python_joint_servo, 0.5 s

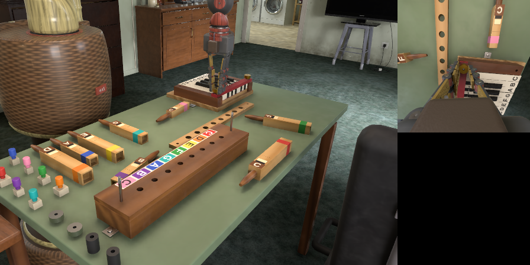R joints -14 25 39 85 0 30 112, 585 141 85, 1 0 -100, -99 13 -1, 23. Torso joints 265. Base. Camera 926 -949 468, -31 84 -44, 93 36 3
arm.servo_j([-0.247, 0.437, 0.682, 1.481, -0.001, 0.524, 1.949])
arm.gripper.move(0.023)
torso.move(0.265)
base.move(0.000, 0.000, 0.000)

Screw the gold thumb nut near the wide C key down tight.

arm.servo_j([-0.250, 0.439, 0.681, 1.478, -0.009, 0.528, 2.918])
arm.gripper.move(0.033)
